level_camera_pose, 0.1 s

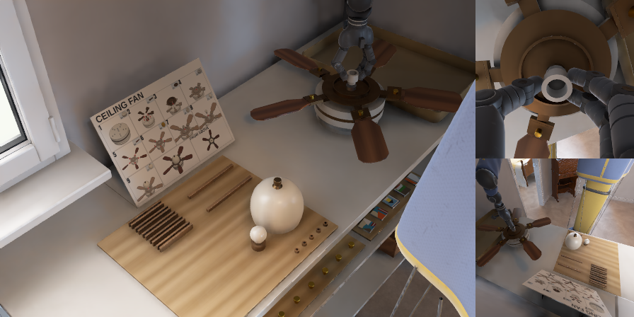R 349 1020 1560, 1 100 -1, 97 -1 26, 30, tips 0 -26 176, 15 26 178, -15 27 178. Base. Camera 1996, -2 66 75, 100 3 0
R587755640501600499597499526030t500500500i500500500m500500500 B500500500

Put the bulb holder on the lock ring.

R587755640501600499598499482015t500507499i500494499m500492498
